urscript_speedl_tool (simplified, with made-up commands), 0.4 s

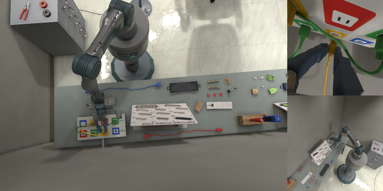R -270 1207 -83, 11 39 -91, 99 -2 11, 20. Base. Camera 1307, 1 99 14, 100 -1 0

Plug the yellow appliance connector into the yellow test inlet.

speedl(in_tool([0.000, 0.000, 0.000, 0.00, 0.00, 0.00]), a=5)
rq_move(226)
set_base([0.000, 0.000, 0.000])
